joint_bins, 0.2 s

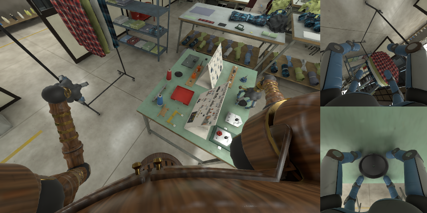R joints 75 61 -71 35 58 -77 48, 504 -904 18, 0 0 -100, 3 -100 0, 103, tips 0 -61 179, 62 0 179, 0 61 179, -62 0 179. L joints 71 22 -59 131 7 -93 -66, 678 451 317, 72 26 -64, -40 92 -6, 112, tips 0 66 179, 66 0 179, 0 -66 179, -66 0 179. Torso joints 422. Base. Head -11 58. Camera 102 -16 871, 51 -10 -85, -20 -98 0

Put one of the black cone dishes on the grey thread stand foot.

128 128 128 128 128 128 128 110 128 135 128 119 128 128 128 119 128 137 128 128 128 128 128 128 128 128 128 146 128 128 128 128 128 128 128 128 128 128 128 128 128 128 128 128 128 128
